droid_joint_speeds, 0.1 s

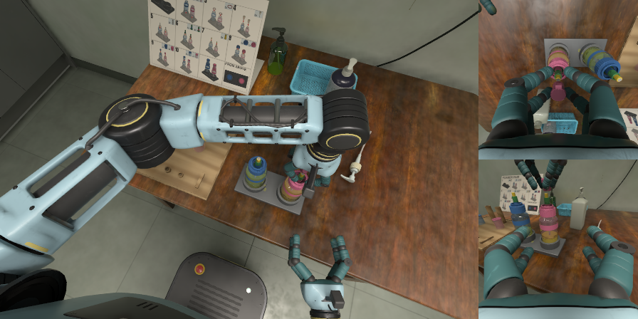R joints -61 52 -12 135 66 34 44, 325 -193 131, 94 33 -7, 33 -94 0, 82, tips 19 -49 131, 19 49 131, -19 49 131, -19 -49 131. L joints 83 -7 -78 70 77 -98 -15, 447 -113 209, 3 -1 -100, 1 100 -1, 14, tips 19 16 131, 19 -15 131, -19 -15 131, -19 16 131. Torso joints 677. Base. Camera 211 -41 711, 39 14 -91, 36 -93 1

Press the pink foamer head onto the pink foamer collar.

[0.00, 0.00, 0.00, 0.00, 0.00, 0.00, 0.00, 0.26, 0.000, 0.000, 0.000, 0.000, 0.000, 0.000, 0.000, 0.000, 0.000, 0.000, 0.000, 0.000, -0.04, 0.07, -0.03, 0.21, -0.06, 0.04, 0.14, 0.87, 0.000, 0.000, 0.000, 0.000, 0.000, 0.000, 0.000, 0.000, 0.000, 0.000, 0.000, 0.000, 0.000, 0.000, 0.000, 0.00]
